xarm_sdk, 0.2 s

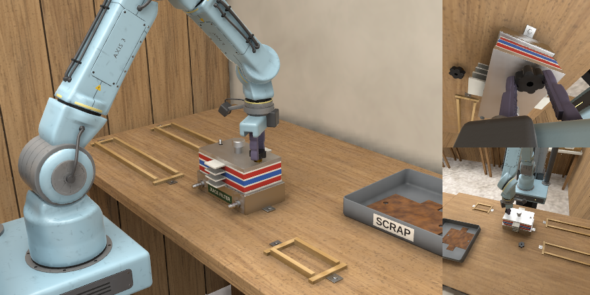R 535 -6 135, 0 0 -100, -83 -56 0, 35. Base. Camera -273 -1059 634, 52 78 -35, 82 -57 -5
arm.set_servo_cartesian([535.0, -5.6, 135.2, 179.8, -0.2, -55.6])
arm.set_gripper_position(413)
base.move(0.0, 0.0, 0.0)

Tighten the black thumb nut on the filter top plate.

arm.set_servo_cartesian([536.4, -14.1, 136.2, 180.5, -0.2, -83.6])
arm.set_gripper_position(0)
